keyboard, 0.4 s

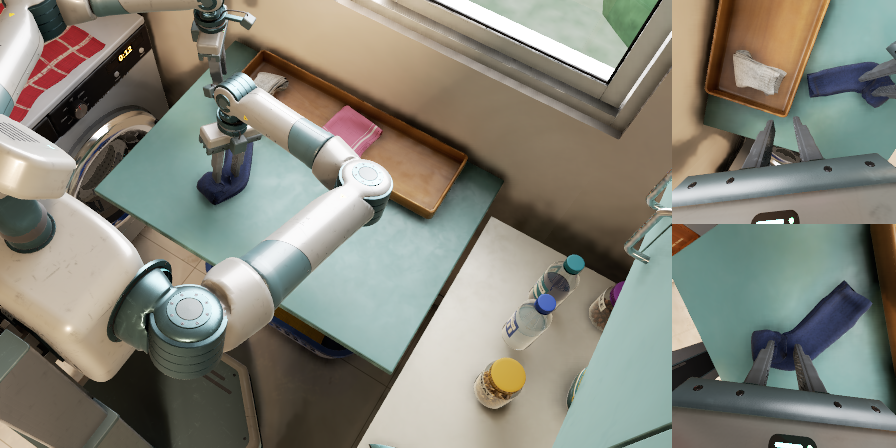R -191 1318 822, -17 98 -12, 84 20 50, 36. L -215 1238 1042, 0 100 -3, -7 -3 -100, 34. Base. Camera 2205, 4 88 47, 100 -5 0

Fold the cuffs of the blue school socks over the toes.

R> d17 r17 w11
